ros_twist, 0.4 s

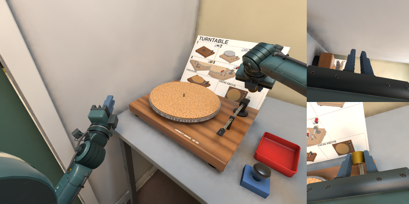R 734 -93 148, 68 -22 -69, -31 -95 0, 31. L 453 379 115, 91 37 21, -21 -3 98, 14. Base. Head 26 34. Camera 109 38 413, 75 36 -55, 43 -90 0

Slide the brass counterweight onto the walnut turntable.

right_twist: {linear: {x: 0.032, y: -0.011, z: -0.081}, angular: {x: 0.00, y: 0.00, z: 0.00}}
right_gripper: {position: 0.001}
left_twist: {linear: {x: 0.000, y: 0.000, z: 0.000}, angular: {x: 0.00, y: 0.00, z: 0.00}}
left_gripper: {position: 0.014}
cmd_vel: {linear: {x: 0.000, y: 0.000}, angular: {z: 0.000}}
head: {pan: 0.00, tilt: 0.00}
